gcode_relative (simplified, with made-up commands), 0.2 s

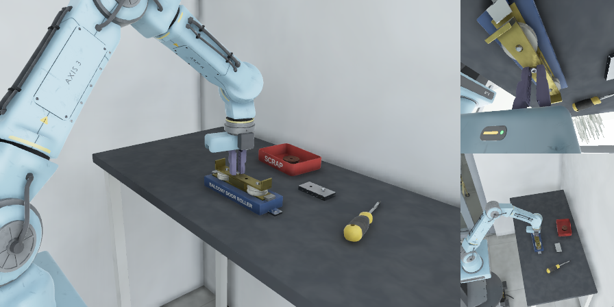R 589 93 63, 0 0 -100, 96 -27 0, 10. Base. Camera 9 -577 412, 60 73 -33, 77 -63 1

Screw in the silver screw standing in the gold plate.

G91 G1 X-1.6 Y-2.0 Z-0.1 A0.0 B0.0 C-24.3 S7.1
